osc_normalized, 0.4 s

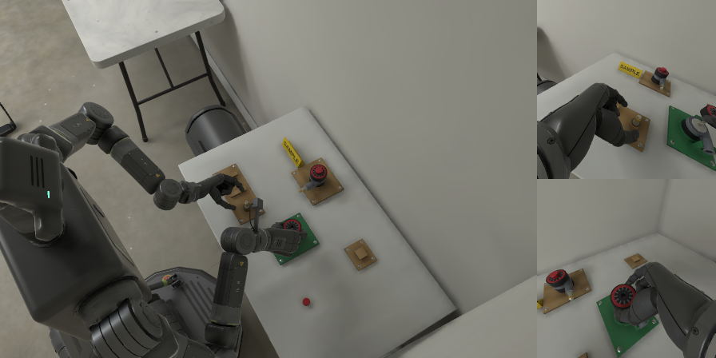R 473 -128 97, 52 34 -79, 56 -83 1, 33, tips 15 13 124, 15 77 125, 6 45 62, -10 42 56, -22 42 51. L 406 67 65, 43 -64 -64, -83 -56 0, 34, tips 15 -13 124, 15 -81 126, 6 -44 74, -10 -40 66, -22 -39 60. Base. Camera 150 -488 1303, 27 39 -88, 81 -59 -2

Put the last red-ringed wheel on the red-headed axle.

[-0.011, 0.020, -0.083, 0.000, 0.000, 0.000, 0.63, 0.000, 0.000, 0.000, 0.000, 0.000, 0.000, 0.000, 0.000, 0.000, 0.000, 0.000, 0.000, 0.000, 0.000, 0.000, 0.002, 0.000, 0.002, 0.000, 0.000, 0.000, 0.49, 0.000, -0.034, 0.000, 0.000, 0.034, 0.000, 0.000, 0.000, 0.000, 0.000, 0.000, 0.000, 0.000, 0.000, 0.000, 0.000, 0.000, 0.000]
